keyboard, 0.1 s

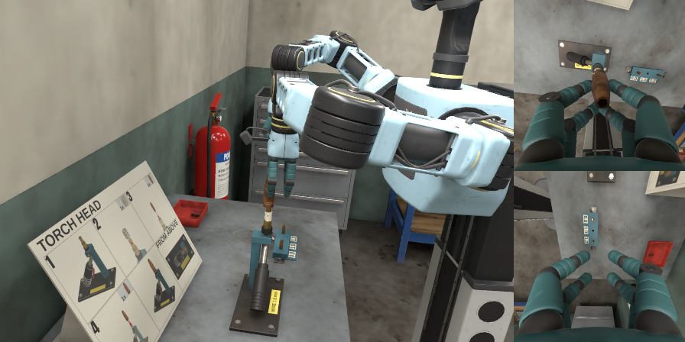R 85 301 1058, 0 100 -1, -99 0 10, 24, tips 19 -20 131, 19 20 131, -19 19 131, -19 -19 131. L 70 339 830, -1 100 3, 1 -3 100, 16, tips 20 17 130, 19 -15 130, -19 -5 130, -19 5 130. Base. Camera 602, 2 34 94, 100 -7 0

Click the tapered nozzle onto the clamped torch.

R> x1 L> x15
